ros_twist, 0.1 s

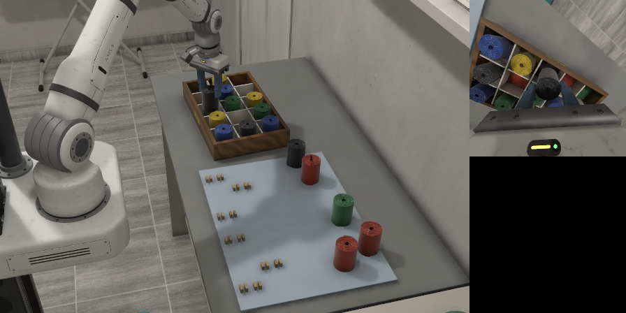R 467 430 903, 0 0 -100, -63 77 0, 49. Base. Camera 178 -1071 1804, 19 78 -60, 97 -24 -1

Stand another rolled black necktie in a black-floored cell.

twist: {linear: {x: 0.000, y: 0.000, z: -0.122}, angular: {x: 0.00, y: 0.00, z: 0.00}}
gripper: {position: 0.047}
cmd_vel: {linear: {x: 0.000, y: 0.000}, angular: {z: 0.00}}
